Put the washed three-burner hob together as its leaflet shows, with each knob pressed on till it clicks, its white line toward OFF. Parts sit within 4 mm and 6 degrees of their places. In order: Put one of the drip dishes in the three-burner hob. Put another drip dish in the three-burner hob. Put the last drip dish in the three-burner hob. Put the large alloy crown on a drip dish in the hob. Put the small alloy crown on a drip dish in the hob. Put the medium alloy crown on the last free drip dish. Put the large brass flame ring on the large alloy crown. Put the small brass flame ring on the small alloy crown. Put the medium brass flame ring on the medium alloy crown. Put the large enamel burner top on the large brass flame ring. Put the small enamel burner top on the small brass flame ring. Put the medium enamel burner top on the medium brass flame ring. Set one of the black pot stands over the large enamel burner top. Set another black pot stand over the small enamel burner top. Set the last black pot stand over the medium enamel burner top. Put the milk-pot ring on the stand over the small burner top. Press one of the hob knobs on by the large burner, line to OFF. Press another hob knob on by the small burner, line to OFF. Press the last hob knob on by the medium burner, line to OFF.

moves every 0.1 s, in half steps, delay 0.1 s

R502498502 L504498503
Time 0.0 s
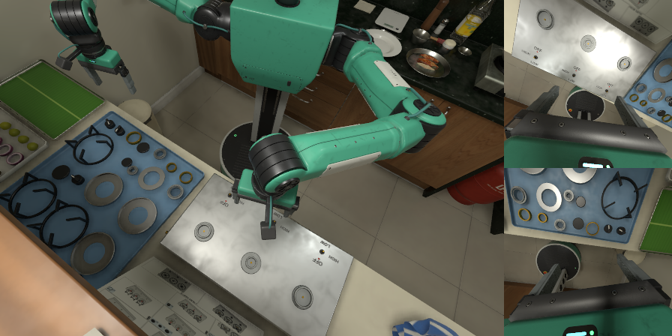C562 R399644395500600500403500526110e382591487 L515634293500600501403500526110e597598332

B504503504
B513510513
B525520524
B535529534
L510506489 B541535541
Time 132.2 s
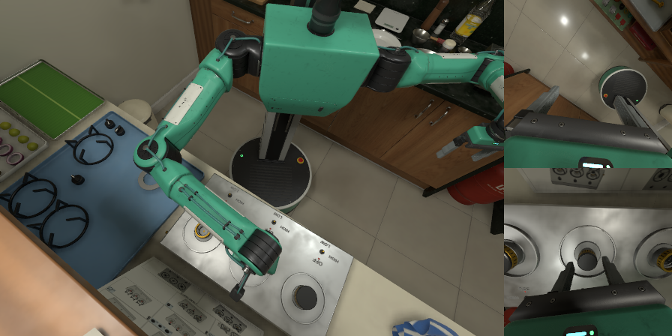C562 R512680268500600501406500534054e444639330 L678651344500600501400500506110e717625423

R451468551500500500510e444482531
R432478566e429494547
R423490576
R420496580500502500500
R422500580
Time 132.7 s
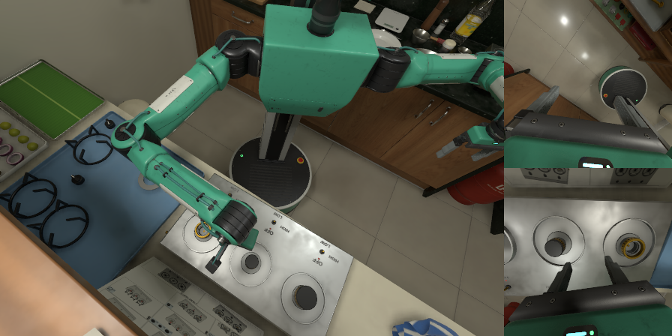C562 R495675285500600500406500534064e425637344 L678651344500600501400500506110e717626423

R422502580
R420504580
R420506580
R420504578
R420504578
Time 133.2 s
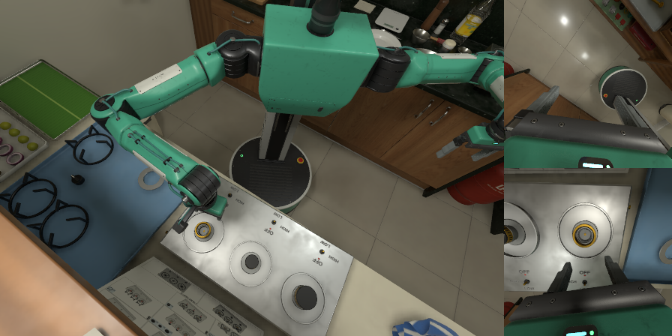C562 R474676305500600500406500535064e407636367 L678651344500600501400500506110e717626423

R422508578502502498500
R424516579
R422522578
R422524578500500500500
R424524577
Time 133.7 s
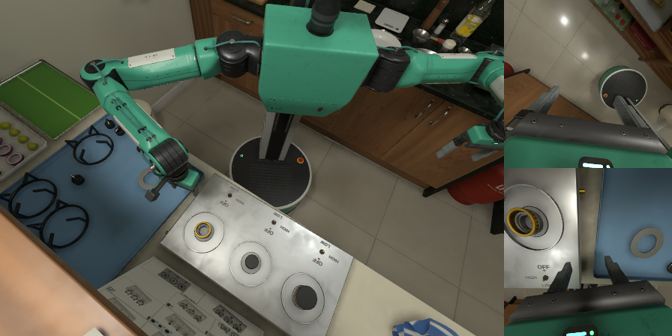C562 R454680325500600500406500535064e395630398 L678651344500600501400500506110e717626423

R426524577
R424524577500502500500
R424524577
R424524577
R424524577e516450600
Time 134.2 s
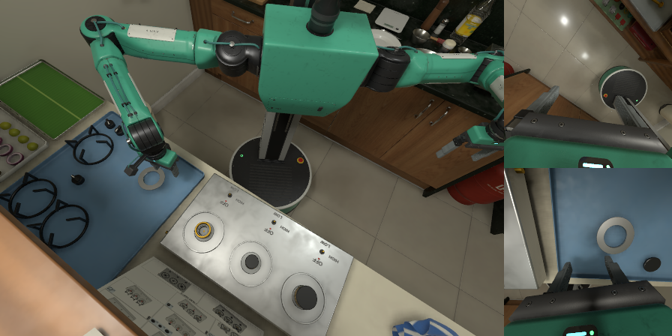C562 R434687345500600500407500536064e394616428 L678651344500600501400500506110e717625422

R424524577
R425524575
R424526577500502500500
R426524577
R429522573
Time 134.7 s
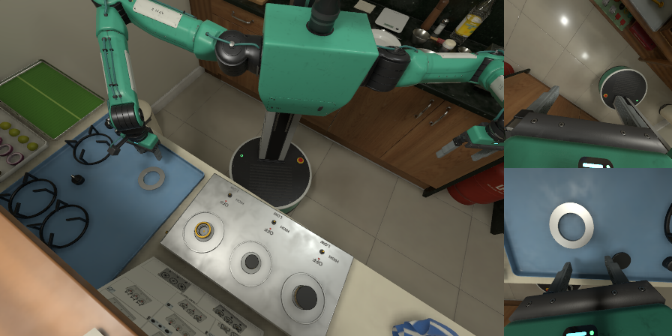C562 R414694365500600499407500537064e401603450 L678651344500600501400500506110e717625422

R439518563e525476547
R451514549e519488534
R466510535
R480506521
R492502511
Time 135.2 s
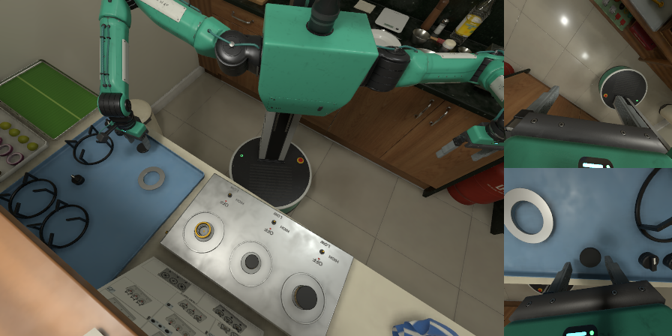C562 R402698376500600499407500537064e406599458 L678651344500600501400500506110e717625422

hold
hold
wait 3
R502498498
hold
R502500500
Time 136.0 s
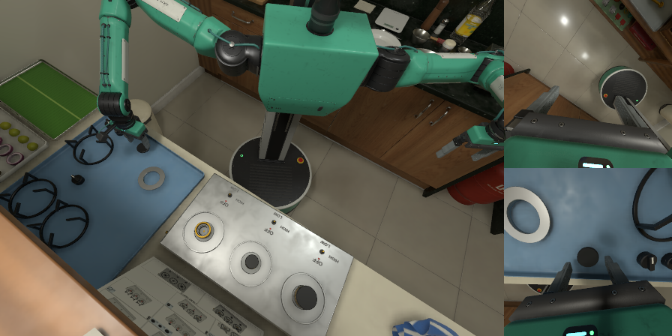C562 R402698376500600500407500537064e406599458 L678651344500600501400500506110e717625422

hold
hold
R501518504
R501536504502502500500
R501536504
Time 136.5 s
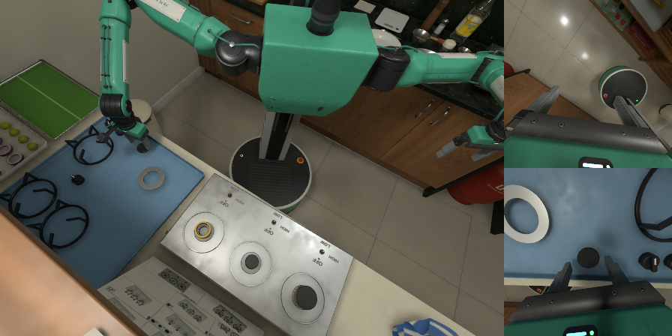C562 R403702377500600500407500537064e405600456 L678651344500600501400500506110e717625422

R500526502500500500500
R500514502
R500508502
hold
hold
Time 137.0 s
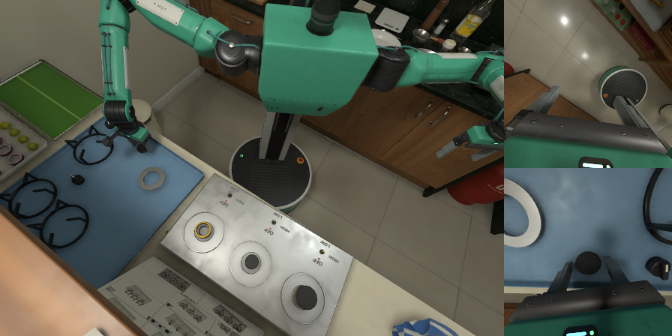C562 R402706377500600500407500537064e404600454 L678651344500600501400500506110e717625422

R500498502500500500460
R502498502500500500460
R502498502500500500460
R500498502500500500490
R500498502500500500490
R500498502500500500490
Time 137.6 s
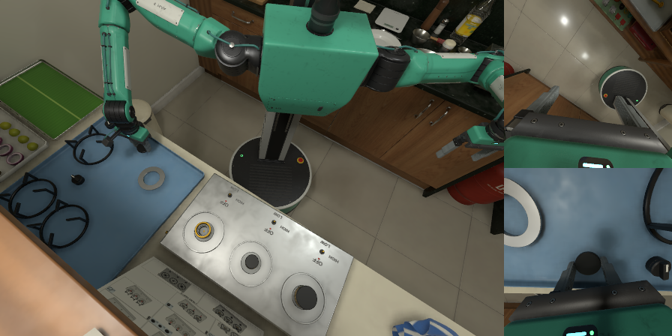C562 R402706377500600501407500537048e404600454 L678651344500600501400500506110e717625422

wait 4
R502486498
R507470493
R520460479
R535456461e492514489
R553460438e481528470
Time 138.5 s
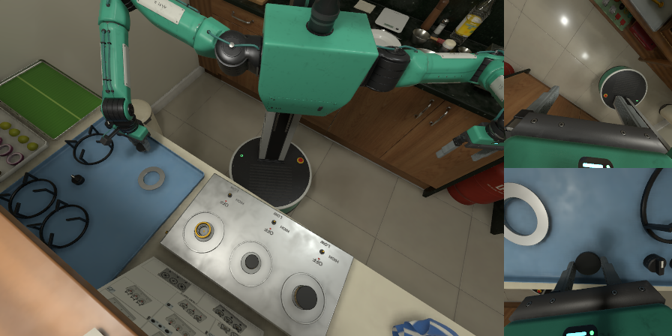C562 R405700374500600500407500537048e403601454 L678651344500600501400500506110e717625422

R561466423
R569470416500498500500
R569468416
R570470418
R571468416
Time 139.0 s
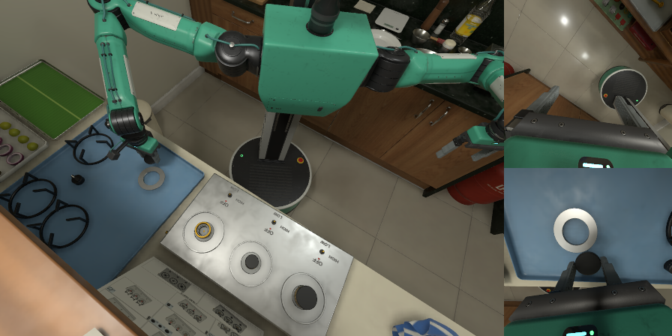C562 R422691353500600501407500536048e396612436 L678651344500600501400500506110e717626422

R571468416498498500500
R571468416
R570468418500498500500
R570468418
R570468418e514542381
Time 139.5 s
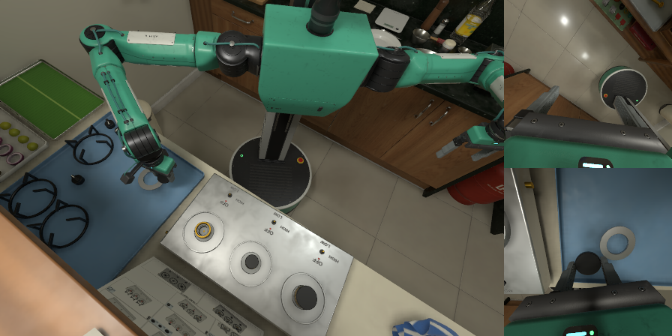C562 R441683331500600501406500535048e394627407 L678651344500600501400500506110e717626422

R569470416e522534380
R569470416498498500500e530526381
R570470418
R570474418
R570480418
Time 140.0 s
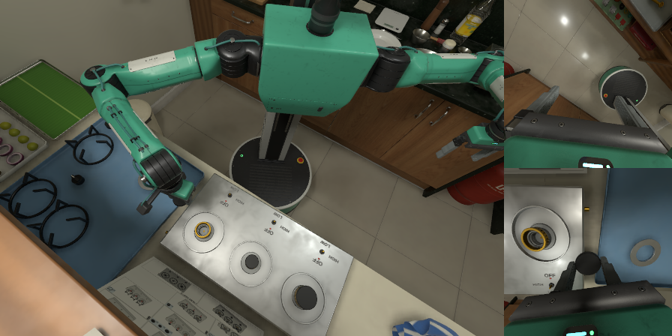C562 R459676308500600500406500534048e402634376 L678651344500600501400500506110e717626423

R563490427
R553494438498498502500
R538496456
R525496472
R510498487
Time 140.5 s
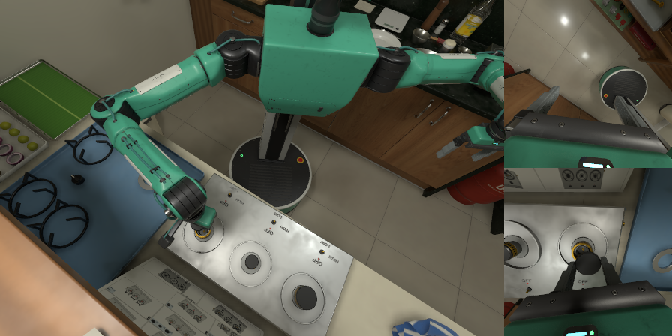C562 R473674291500600500406500534048e412636358 L678651344500600501400500506110e717626423

R503498496
hold
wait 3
R497498504
hold
R497498504
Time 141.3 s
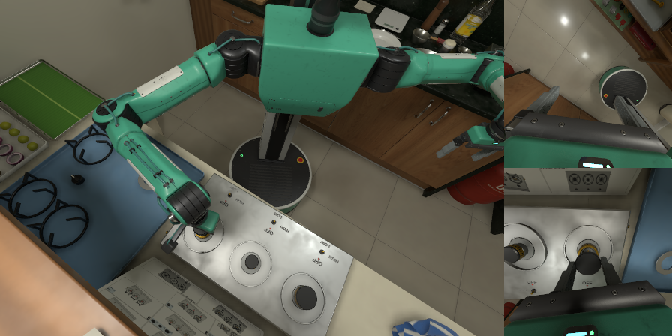C562 R474674290500600500406500534048e413636358 L678651344500600501400500506110e717626423

hold
hold
hold
R500518502
R502536502502500498500
R502536502
